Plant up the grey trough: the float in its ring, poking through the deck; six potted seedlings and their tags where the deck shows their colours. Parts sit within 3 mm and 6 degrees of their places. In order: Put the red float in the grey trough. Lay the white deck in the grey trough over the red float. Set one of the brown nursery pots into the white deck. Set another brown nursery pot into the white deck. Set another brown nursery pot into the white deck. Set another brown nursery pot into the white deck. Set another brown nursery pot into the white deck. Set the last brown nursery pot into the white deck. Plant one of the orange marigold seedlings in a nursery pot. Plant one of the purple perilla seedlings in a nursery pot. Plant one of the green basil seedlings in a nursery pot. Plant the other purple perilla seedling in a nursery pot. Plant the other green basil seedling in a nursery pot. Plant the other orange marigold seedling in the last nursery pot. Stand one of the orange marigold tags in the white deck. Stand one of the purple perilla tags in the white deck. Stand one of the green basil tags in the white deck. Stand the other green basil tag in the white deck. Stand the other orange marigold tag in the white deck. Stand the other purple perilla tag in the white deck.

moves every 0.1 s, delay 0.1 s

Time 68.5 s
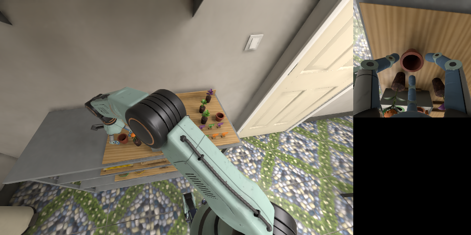C553 R422652331500600500526500597061t500462647i534519647m466519647e489555289

R500503500t500506500i495497500m505497500
R500501500t500506500i495497500m505497500
Rt500502499i499500499m506497499
Rt500505498i494497498m506497498
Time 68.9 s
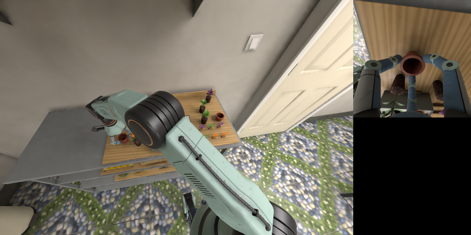C553 R422653331500600500526500597051t500467647i530517647m470517647e489555290

Rt500509497i489493496m511494496
Rt500513496i484491494m515491494
hold
hold
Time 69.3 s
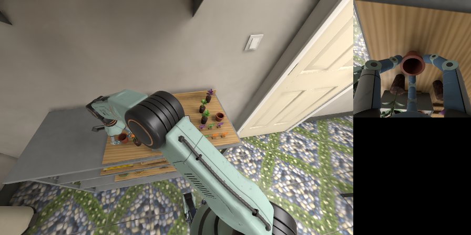C553 R422653331500600500526500597049t500469647i529517646m472516647e489555290

R500490500
R500480500500501500500i486491495
R501471500
R503464500500501500500
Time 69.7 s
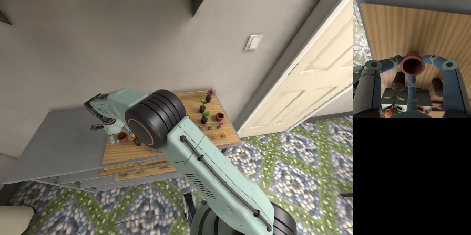C553 R422648331500600500527500596049t500469647i529516646m472516647e490552288

R507457500500503500500
R513452499500504500500
R522455499500505500500
R531460499499506500500
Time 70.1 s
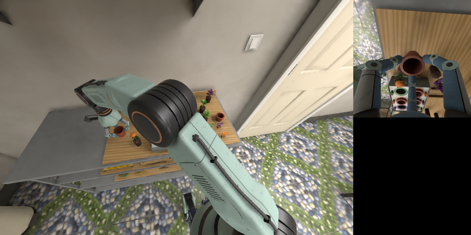C553 R427628331500600500531500595048t500469647i529516646m472516646e498541285

R540472498499507499500
R547483498500509499500
R551495498500509499500
R552503497499509499500
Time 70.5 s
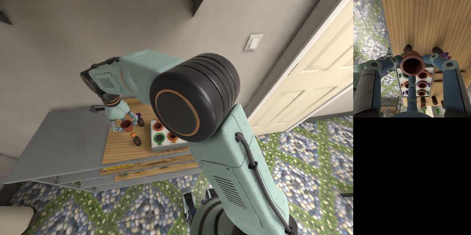C553 R445618330500600500542500591049t500469647i529516646m472516647e513527281

R550510498499509499500
R547514498500508499500
R541520498500507499500
R533524498500506499500
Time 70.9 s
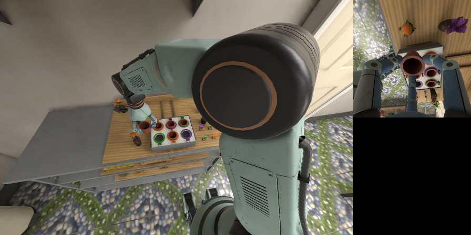C553 R466623329500600500553500585049t500469647i529516646m472516647e524521278

R522525499499504500500
R513524500500502500500
R507521500
R502515500500501499500
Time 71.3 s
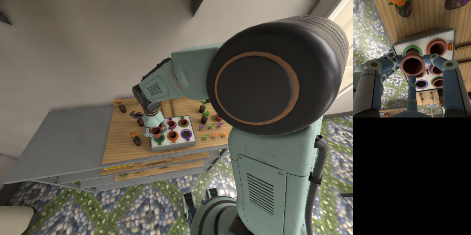C553 R475634329500600499558500582049t500469647i529516646m472516647e525522280

R501509499
R500503500
hold
hold
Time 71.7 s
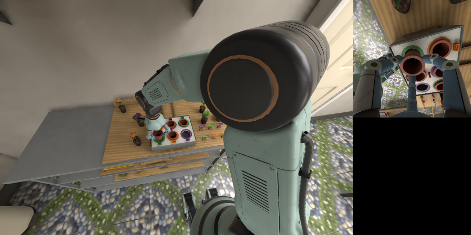C553 R476637329501600499558500581049t500469647i529516646m472516647e524523281

R500508500499500501500
R500516500
R500519501
R500519501500500501500
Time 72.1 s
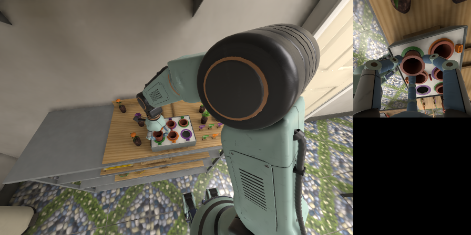C553 R475642329500600498558501581049t500469647i529516646m472516647e522525283

R500516500
R500510500
R500505500
hold
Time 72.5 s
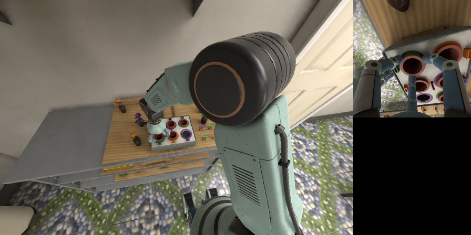C553 R475648329499600498558502581048t500469647i529516646m472516646e521526285

hold
Rt500506498i493496498m507496498
R500500500t500501500i499500500m501500500
R500499500t500498500i502501500m498501500
R500497500t500496500i503502500m496502500
R501491500500499500500t500489500i509505500m492505500
R504484502t500490500m492505500
